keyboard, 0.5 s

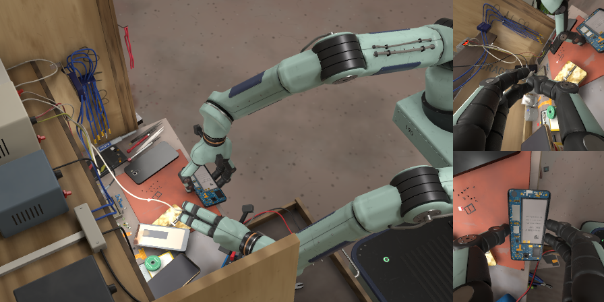R -106 1637 1119, -19 98 -10, 86 21 46, 64, tips 0 -46 176, 15 41 177, -15 41 177. L -138 1500 934, -81 15 56, 37 89 29, 0, tips 0 8 175, 15 -7 177, -15 0 175. Camera 1650, -2 80 60, 100 3 0

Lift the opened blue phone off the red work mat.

R> a1 r3 s1 x16 thumb 0 2 -1 index 0 -3 0 middle 0 -3 0
